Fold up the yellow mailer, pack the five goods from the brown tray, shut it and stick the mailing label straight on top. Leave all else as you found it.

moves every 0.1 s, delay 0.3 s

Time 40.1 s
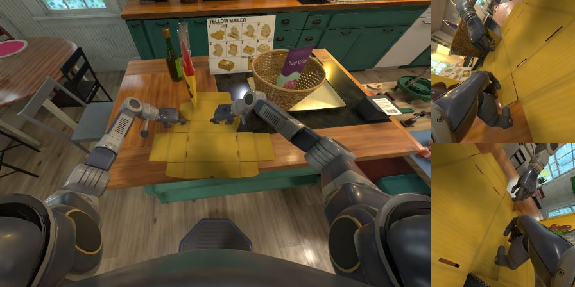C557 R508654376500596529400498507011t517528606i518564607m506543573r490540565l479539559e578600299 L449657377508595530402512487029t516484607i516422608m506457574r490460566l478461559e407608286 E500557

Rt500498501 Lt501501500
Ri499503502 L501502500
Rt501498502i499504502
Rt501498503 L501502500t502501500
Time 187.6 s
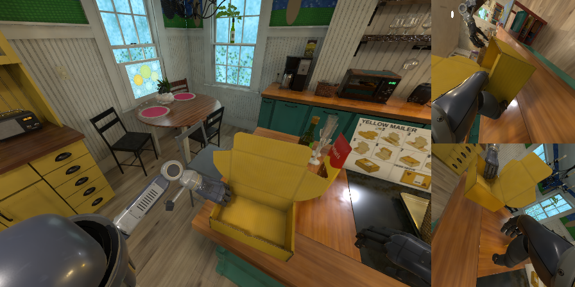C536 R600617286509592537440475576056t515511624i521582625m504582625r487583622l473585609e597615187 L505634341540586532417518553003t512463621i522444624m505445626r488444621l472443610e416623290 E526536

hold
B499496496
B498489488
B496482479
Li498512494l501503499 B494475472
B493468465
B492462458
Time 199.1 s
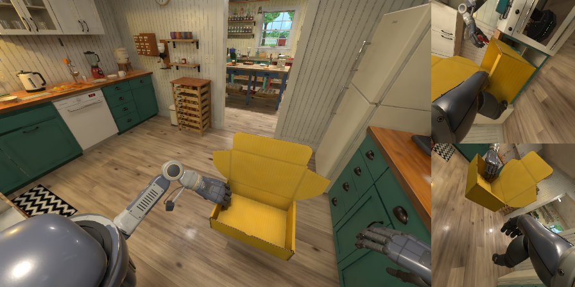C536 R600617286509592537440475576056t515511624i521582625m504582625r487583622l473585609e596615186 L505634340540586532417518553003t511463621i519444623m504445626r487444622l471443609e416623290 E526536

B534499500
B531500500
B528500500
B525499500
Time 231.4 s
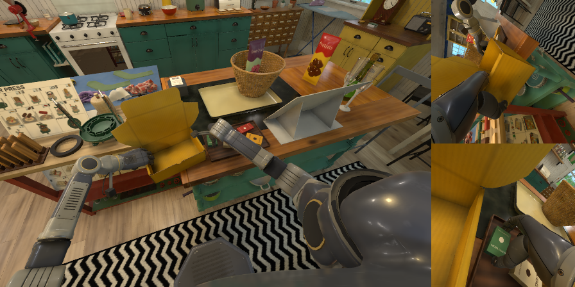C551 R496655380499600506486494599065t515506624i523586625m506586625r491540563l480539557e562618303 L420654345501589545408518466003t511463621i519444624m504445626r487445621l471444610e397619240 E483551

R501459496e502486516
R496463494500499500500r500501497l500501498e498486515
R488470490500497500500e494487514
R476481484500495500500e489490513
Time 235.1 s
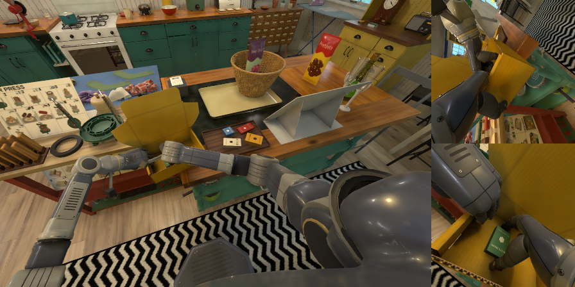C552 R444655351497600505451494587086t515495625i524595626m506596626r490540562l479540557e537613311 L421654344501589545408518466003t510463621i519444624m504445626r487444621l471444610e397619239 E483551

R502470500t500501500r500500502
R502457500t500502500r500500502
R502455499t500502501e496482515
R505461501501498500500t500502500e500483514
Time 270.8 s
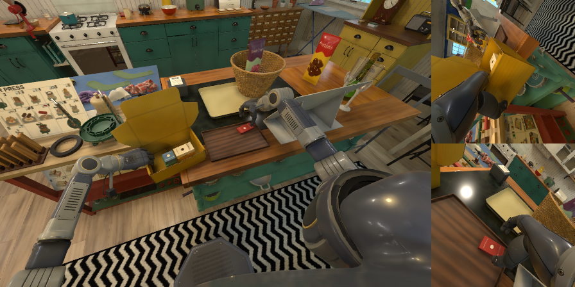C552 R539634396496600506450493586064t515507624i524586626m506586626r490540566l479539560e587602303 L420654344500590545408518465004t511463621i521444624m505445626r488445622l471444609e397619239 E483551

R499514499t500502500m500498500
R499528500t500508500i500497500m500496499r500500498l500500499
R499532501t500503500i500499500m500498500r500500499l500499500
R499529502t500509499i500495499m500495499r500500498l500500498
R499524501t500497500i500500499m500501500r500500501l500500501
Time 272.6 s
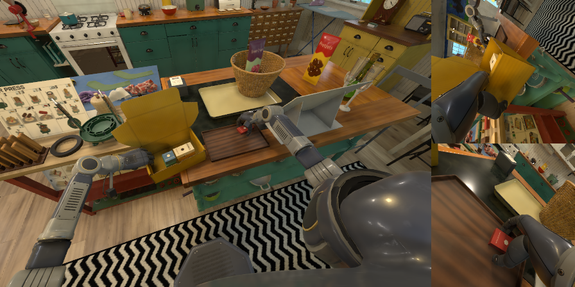C551 R539655398497600505450494587056t515510624i524581626m506581625r490540566l478539560e582609301 L420654345500590545408518465004t511463621i521444624m505445626r488445622l471444609e397619239 E483551

Rt501500500i500494500m500495500
Rt500499500i500494500m500495500
Rt500501500i500494500m500495500
Rt500501500i500494500m500495500
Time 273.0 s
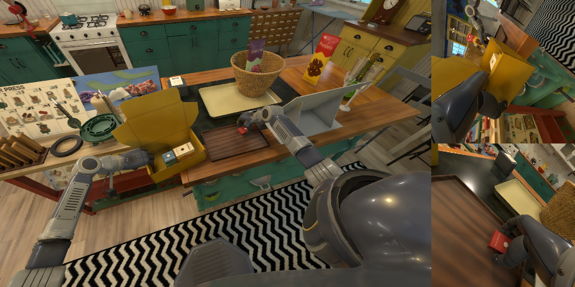C551 R539655398497600505450494587049t515511624i524575626m506575625r490540566l478539560e582609301 L420654345500590545408518465004t511463621i521444624m505445626r488445622l471444609e397619239 E483551

Rt500501500i500494500m500495500
Ri500499500m500495500
Rt500507500i500498499m500499499
Rt501514499i499495498m500497498r500500498l501501498
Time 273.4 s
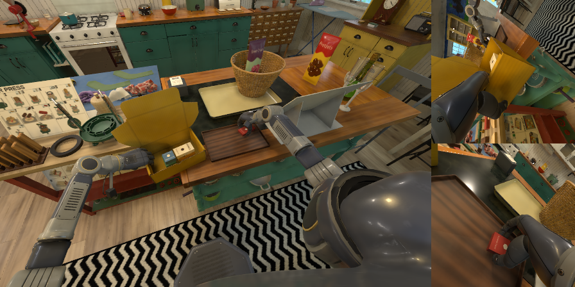C551 R539655398497600505450494587044t515510624i524569626m506570625r490540566l478539560e582609301 L420654344500590545408518465004t511463621i521444624m505445626r488445622l471444609e397619239 E483551

Rt501521497i499491497m500494497r500500497
Rl501500497
Rt501521498i499491498m499492498r500500497l500500497
Rr500500497
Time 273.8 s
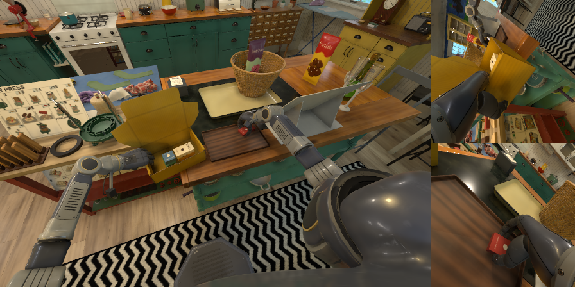C551 R539655398497600505450494587041t515511624i524567625m506568625r490540564l479540558e582609301 L420654344500590545408518465004t511463621i521444624m505445626r488445622l471444609e397619239 E483551

R500493499l500500498
R501477498r500500497l501501498
R502464497
R502460496i499490497r500501497l500501498
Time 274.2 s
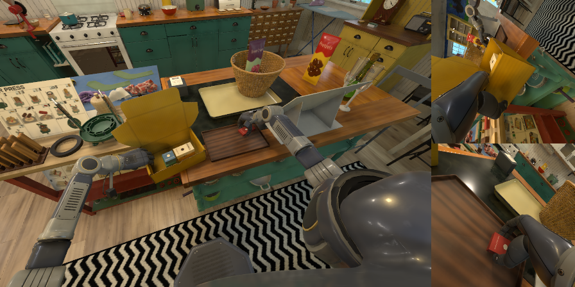C552 R539654398497600505450494587040t515513625i524567625m506568625r490540561l479540555e583608301 L420654344500590545408518465004t511463621i521444624m505445626r488445622l471444609e397619239 E483551

R497463495e509485507
R490470492l500500498e506487507
R479480487e500493506 Lt501478490l502502500
R465489482t502520497r500501499l500501499e494499505
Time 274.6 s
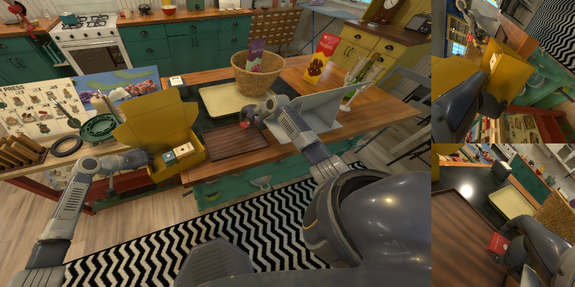C552 R538637396496600506450493587040t515513625i524567625m506568625r490541558l479541553e586604302 L420654344500590545408518465004t511463621i521444624m505445626r488445622l471444609e397619239 E483551

R456497478e490503506
R453500477e487504508
R453499477r499501499l500500499e485503510
R452499477e483501511
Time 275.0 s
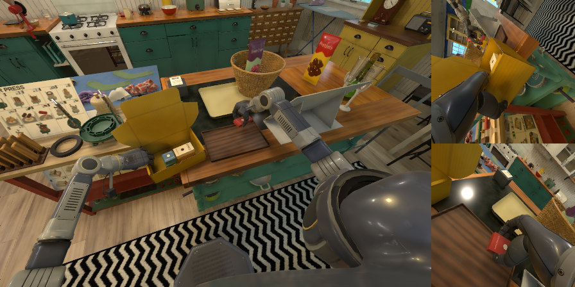C552 R524632389496600506450493586040t515513625i524567625m506568625r490542557l478541551e585604304 L420654344500590545408518465003t511463621i521444624m505445626r488445622l472444610e397619239 E483551

R453500477e481501512
R453500477e478500513
R453500476e476499514
R453499476e474498515
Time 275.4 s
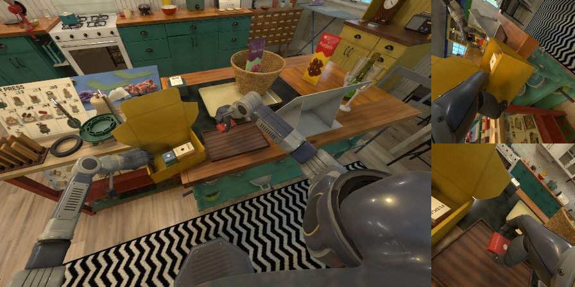C552 R503631380496600506450493587040t515513625i524567625m506568625r490542556l478542551e577605308 L420654344500590545408518465003t511463621i521444624m505445626r488445622l472444610e397619239 E483551

R454500477e471497515
R454499477e469495514 Li499514494r500504498l500502499
R453499477e467494513
R453500477e464494512
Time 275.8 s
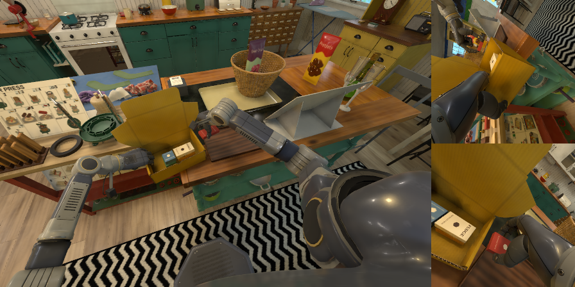C552 R484631371496600506450493587040t515513625i524567625m506568625r490542556l478542551e569606312 L420654344500589545408518465003t511463621i521444624m505445626r488445622l472444610e397619239 E483551

R457503479e466495509
R465508482e471496505
R476516487e481501500
R490527494e493508495
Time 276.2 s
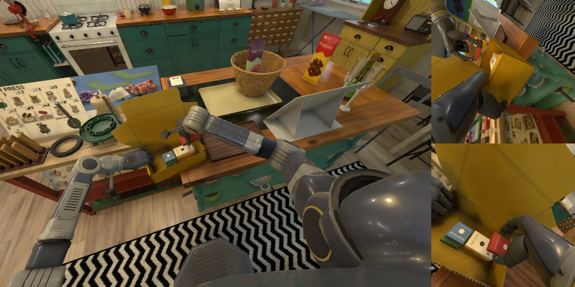C552 R461631361497600505450494587040t515513625i524567625m506568625r490542556l478542551e551604318 L421654344500590545408518465003t511463621i520444624m504445626r487445621l471444610e397619239 E483551

R499529498e501510493
R502522499e502507495
R502513499
R501506499
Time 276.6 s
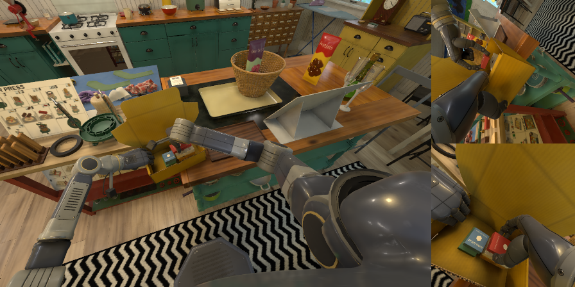C552 R454640358497600505450494587040t515513625i524567625m506568625r490542556l478542551e546605318 L421654344500590545408518465003t511463621i520444624m504445626r487445621l471444610e397619239 E483551

hold
R501501499
hold
Rt500510499i499495499m500496499
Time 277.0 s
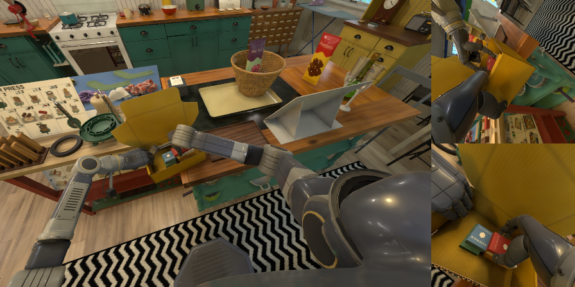C552 R454644358496600506450493587040t515513625i524567625m506568625r490542556l478542551e546608316 L420654344500590545408518465003t511463621i520444624m504445626r487445621l471444610e397619239 E483551

Rt500499500i500499500m500499500
Rt500498500i500502500m500502500
Rt500498500i500503500m500503500
Rt500497500i500504500m500504500
Rt500494500i500512500m500512500r500499502l500499501
Ri500513500m500512500r501497503l501498505
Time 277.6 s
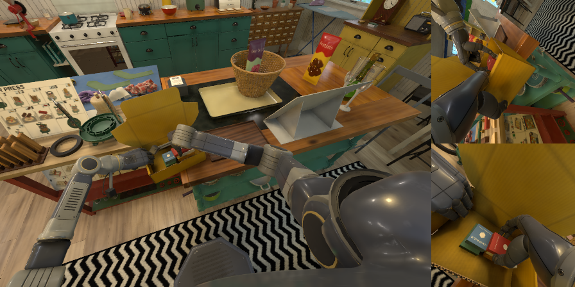C552 R454644358497600506450493586044t515510625i524568626m506569626r490542556l478542551e546608316 L420654344500590545408518465003t511463621i520444624m504445626r487445621l471444610e397619239 E483551

Rt500499500r500498506l500499504
Rt500504500r500499504l501498504
Rt500505500r500500503l501499504
Rr500500502l501499504
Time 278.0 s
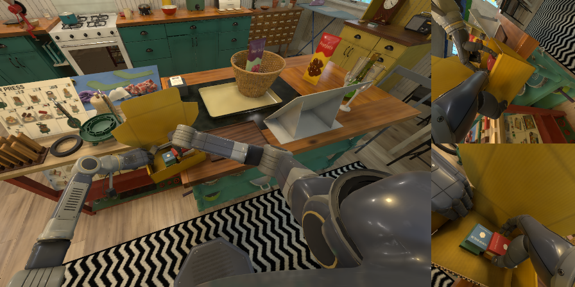C552 R454644358496600506450493586059t515505625i524579626m506579626r490541558l478540552e546608316 L420654344500590545408518465003t511463621i520444624m504445626r487445621l471444610e397619239 E483551

Rr500500502l500501503
R501491499r500500502l500500502
R501476499r500500502l500500501
R502470500501497500500r500500502
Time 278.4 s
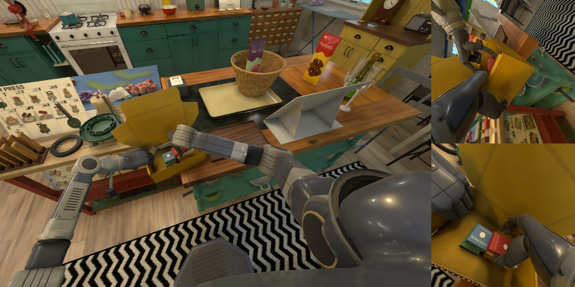C552 R454644358496600506450493586059t515509625i524583626m506583626r490540562l479539558e546608316 L420654344500590545408518465003t511463621i520444624m504445626r487445621l471444610e397619239 E483551

R504476501502493500500
R508486502504489500500e514492505 Li500513494r500503499l500502500
R510494502505485501500e520495502
R510499503505483501500
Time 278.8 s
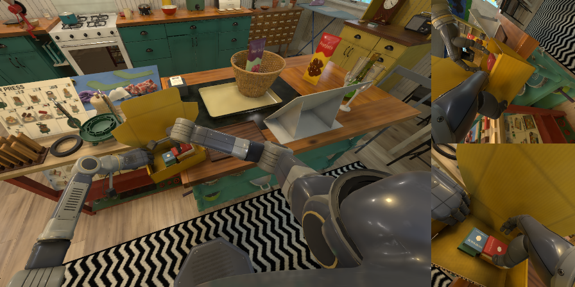C552 R455636358496600506449493586058t515510625i524583626m506583626r490540565l478539559e546605318 L421654344500590545408518465003t511463621i520444624m504445626r487445621l471444610e397619239 E483551

R510500503505483500500
R510500503505483500500
R510500503505483500500
R511500502505483500500
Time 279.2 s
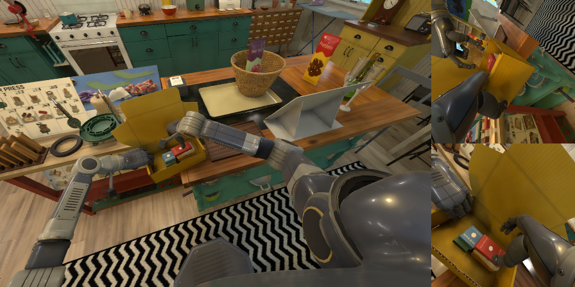C552 R458632360494599513429487570058t515510625i524583626m506583626r490540566l478539559e556604318 L420654344500590545408518465003t511463621i520444624m504445626r487445622l471444610e397619239 E483551

R511500503506483501500
R510500503506482501500e517490501
R510500503505482500500
R511500503505483500500
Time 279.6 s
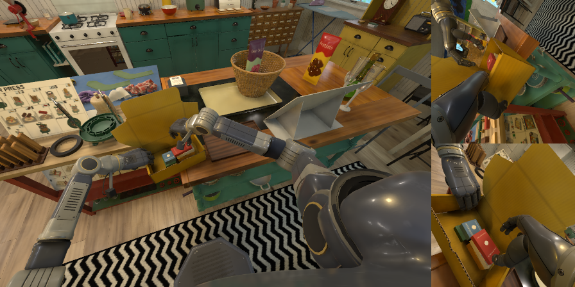C552 R463631361490598519414482547058t515510625i524583626m506583626r490540566l478539559e565603316 L420654344500589545408518465003t511463621i520444624m504445626r487445622l471444610e397619239 E483551

R510500503505483500500
R510500503505483500500
R510500503506482500500
R511500503506482500500
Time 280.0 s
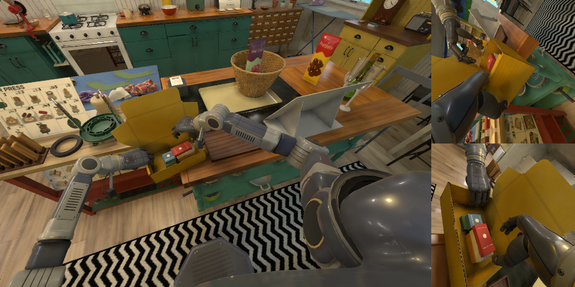C552 R466631363485596523405479524058t515510625i524583626m506583626r490540566l478539559e570600316 L420654344500589545408518465003t511463621i520444624m504445626r487445622l471444610e397619239 E483551

R510500503505483500500
R510500504505483500500 Lt500479491l500501499
R510500503506482500500
R510500503506482500500
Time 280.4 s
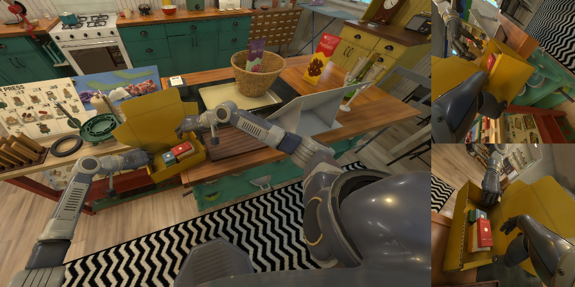C552 R470631365478594526402478496058t515510625i524583626m506583626r490540566l478539559e572599316 L420654344500589545408518465003t511463621i520444624m504445626r487445622l471444610e397619239 E483551

R510501503505483500500
R510500504505483500500e495491508
R511500504506482500500
R508500502505486500500
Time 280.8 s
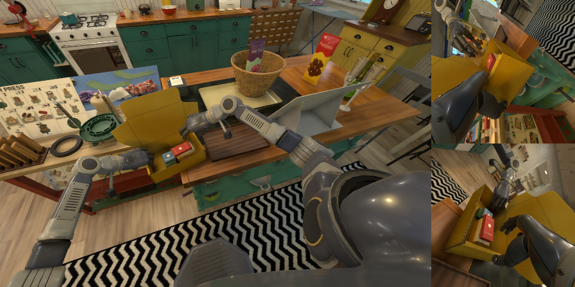C552 R475631367470592527408480465058t515510625i524583626m506583626r490540566l478539559e570599316 L420654344500590545408518465003t511463621i520444624m504445626r487445622l471444610e397619239 E483551

hold
R501501499
hold
hold
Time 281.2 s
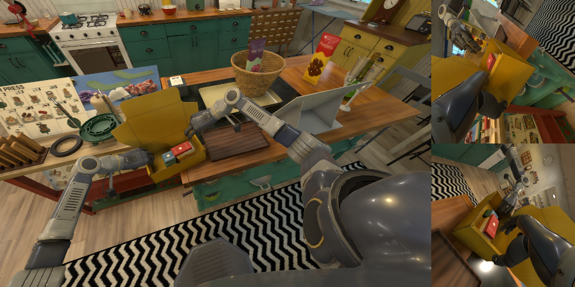C552 R478630368464590526418483445058t515510625i524583626m506583626r490540566l478539559e569597318 L420654344500590545408518465003t511463621i520444624m504445626r487445622l471444610e397619239 E483551

hold
Ll501502500
R502501500
hold
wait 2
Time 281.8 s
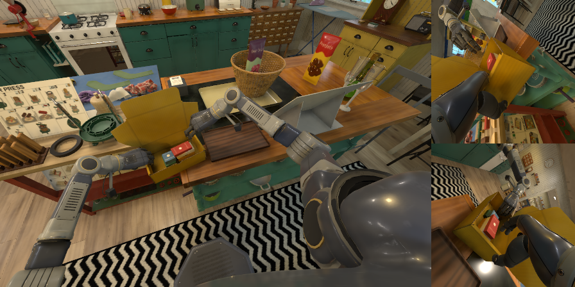C552 R478630368464590526418483445058t515510625i524583626m506583626r490540566l478539559e569597318 L420654344500590545408518465004t511463621i520444624m504445626r487445622l471444610e397619239 E483551

R501504498t500508500i500492500m500491500
R501508498500500499500t500511500i500488500m500488500
R501510499t500511500i500488500m500488500
R500510499t500510500i499494500m500494500
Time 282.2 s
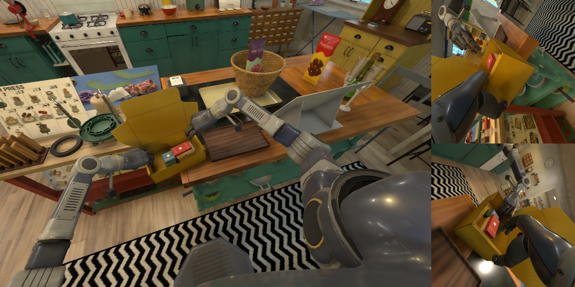C552 R478631368464590526418483445056t515511625i524582626m506581626r490540566l478539559e569597318 L420654344500590545408518465004t511463621i520444624m504445626r487445622l471444610e397619239 E483551

R500512498500501500500t500504500i499496500m500496500
R501514499t500504500
R501515499t500502499i500496499m500497499
R500515499t500502500i500499500m500499500
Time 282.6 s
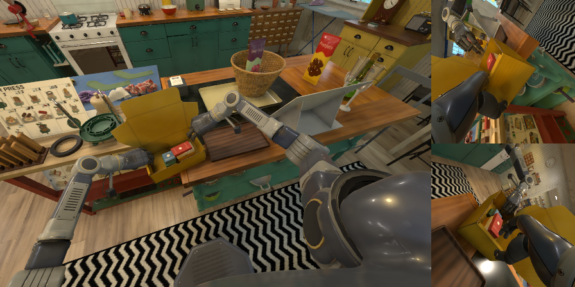C552 R478636368465590526418484445032t515523625i524570626m506570626r490540566l478539559e568599317 L420654344500590545408518465004t511463621i520444624m504445626r487445622l471444610e397619239 E483551

R500516499e498501500
R501514499m500501500
R501508499
hold
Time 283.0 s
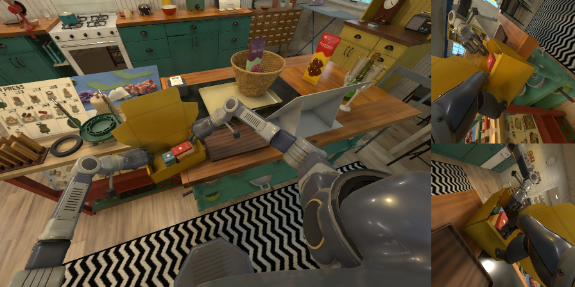C552 R478642368465590526418484446028t515525625i523568625m506568625r490540566l478539559e567601316 L420654344500590545408518465004t511463621i520444624m504445626r487445622l471444610e397619239 E483551

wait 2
R501501499
Rt500506500i500494500m500495500
R499501498
R499500498t500506500i500494500
Rt500506500i500494500m500495500
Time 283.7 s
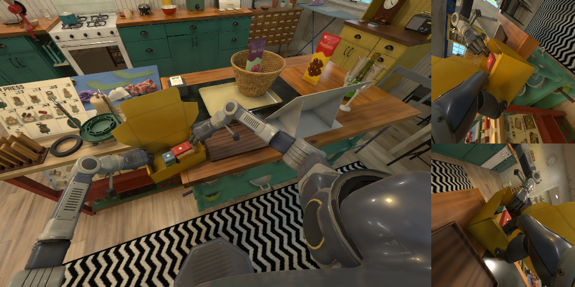C552 R478644368465590526418484446028t515526625i523568626m506568625r490540566l478539559e567602316 L420654344500590545408518465004t511463621i520444624m504445626r487445622l471444610e397619239 E483551

R501496499t500505500i500494500m500495500 L501496499
R501488499t500505500i500494500m500495500 L501488499e493493502
R500483499i500493500m500495500 L500482499e490491503
R500481499t500501499m500495500 L500480499
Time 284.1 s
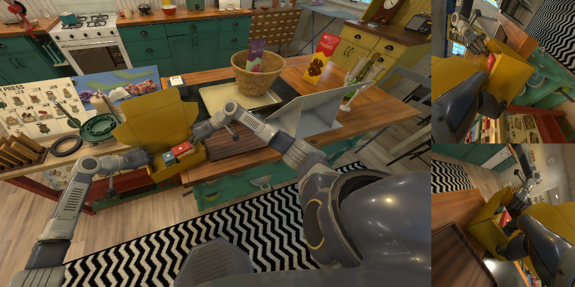C552 R478644368465590526418484446015t515532625i523561626m506563625r490540566l478539559e567602316 L420654344500590545408518465004t511463621i520444624m504445626r487445622l471444610e397619239 E483551

R501481497i500498499m500495500 L502481498501501499500
R504482495m500495500 L503482496
R508484489501502500500t500505499i499495499m500500499 L506483493500502499500
R512486483500504500500t501516496i498489497m500495497r500501499l501500499e520498492 L509485490501504499500
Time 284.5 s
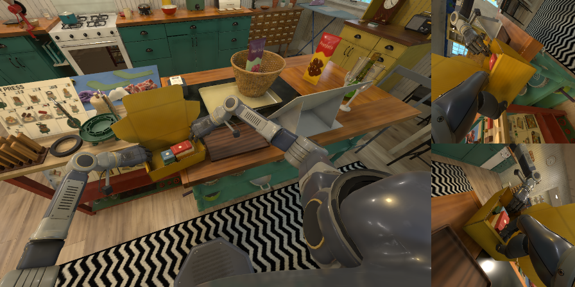C552 R478638368465590526418484446008t515534625i524556627m506557625r490540566l478539559e568600317 L420648344499590544408517465004t510464622i520445623m504446626r487445622l471443610e394617239 E483551

R516488477500505500500t502527489i496484494m499489493r500500497l501500497e523500488 L511487486501506499500
R518489474500505500500t504534484i495480491m499485492e525503483 L513488484500506498500
R519490472500506500500r500500497e524504481 L514488484500506498500
R519490472500506500500t504532485m499485492r500500497l501500497e523504480 L515489484501506499500
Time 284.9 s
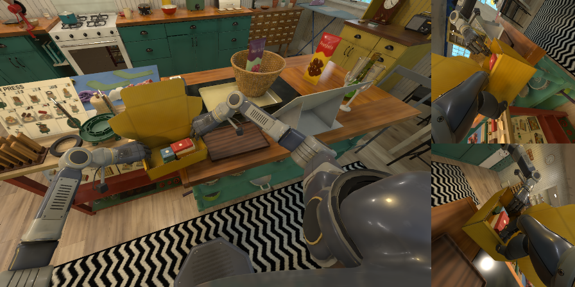C552 R481630363466590527416484448006t516534625i524555627m506555625r490540565l479539559e574599314 L423640342501590544407517468004t510464622i520445623m504446626r487445622l471443610e393615239 E483551

R518489472500505500500e522503480 L515489484501506499500
R518489471500505500500t503532485r500500497e521502480 L515489484500507498500
R518490471499506500500r500501497l500500498e520502478 L514489484500507498500
R518490472499506500500e518501478 L514489484500506499500
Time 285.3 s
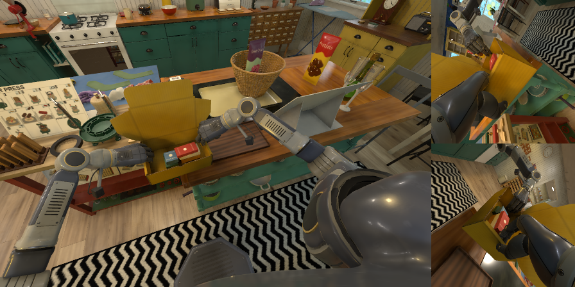C552 R490625350469590531411484457004t516536624i524554627m509554625r490540561l479539555e588602303 L429635335505589544404517477004t510464622i520445623m504446626r487445622l471443610e392615236 E483551

R514492479500504500500 L512491487500505499500
R507497489r499501498l500501499
hold
hold
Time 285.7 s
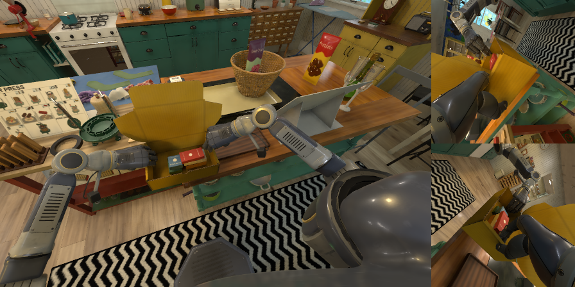C552 R497620338472590533408484465004t516536625i524554626m509554625r491541558l479539553e595604292 L436630328509590543402516486004t510464622i520445623m504446626r487445622l471443610e392615235 E483551

Rm496485491r500501499l500501499
Rt501517494i498490496m497492496
Rt501500500i500499500m501500500r500499500l500500501
Rt501498500i500501500m503501500r500499501l500499501
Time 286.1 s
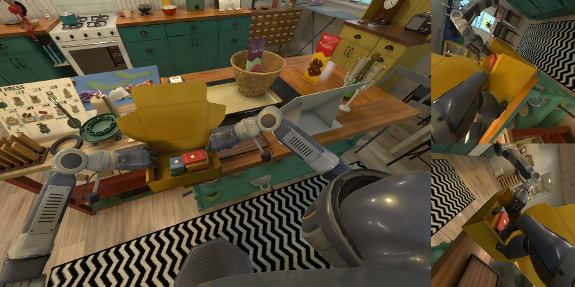C552 R498620337472590533407484466004t516536625i524554627m509554625r490541557l479540552e595604292 L436630327510590543402517487004t510464622i520445623m504446626r487445622l471443610e391615235 E483551

Rt500497500i500502500m501503500
Rt499497499i500504499m501503499 Lt502478490i501511495m500507497r501504498
Rt499493499i499507498m500508499r500500502l501500502
Rt499494500i499512499m499509500r500500504l501500503 L501499498
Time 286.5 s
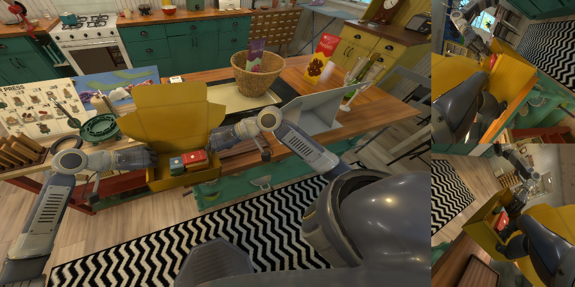C551 R498619337472590533408484465007t517534625i525556627m509556626r490541557l478540552e595604292 L436629327510590543402517487004t510464622i520445623m504446626r487445622l471443610e391615235 E483551

Rt499497500i499507499r500499504 Lt503475490i499507497m500504498r501503499l500505498
Ri500503500m498503500r500500505
Ri500499500m499500500r500500504l500500502
Rm499500500
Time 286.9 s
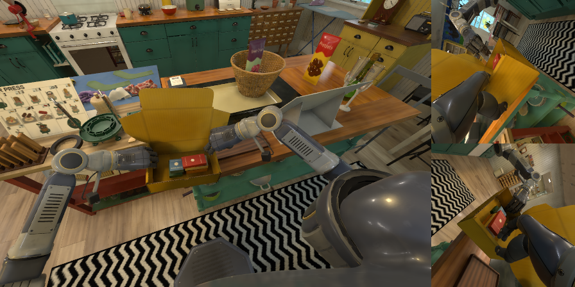C552 R498619337472590533408484465023t516527624i524565625m508564625r490541560l479540555e595604292 L436630327509590543402516487004t509466622i521447623m504447626r487445622l471441611e391615235 E483551

Ri500499500r500500502l500500502
R500503499r500500502l500500502
R500507499 Lt504475490
R500509499
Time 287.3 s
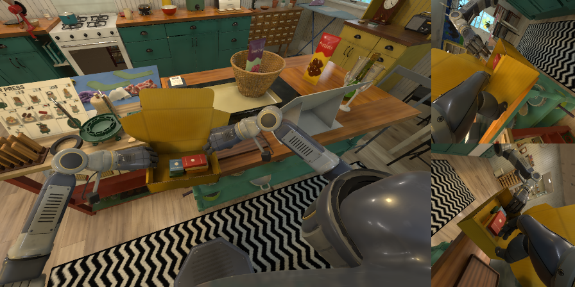C552 R498619337472590533408484465023t515528624i524566625m507566625r490540564l478540557e595604292 L436630327509590543402516487004t509466622i520447623m504447626r488445622l471441610e391615235 E483551

R500509498l501500501
R500507499
R500504499 Lt505474489
hold
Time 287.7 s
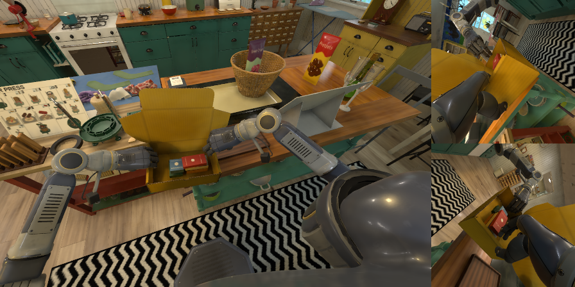C552 R498622337472590533408484465023t515528624i524565625m507566625r490540566l478540559e595605291 L436629327509590543402516487004t509466622i520447623m504447626r488445622l471441610e391615235 E483551

hold
R501505497
R501509495
R501510494
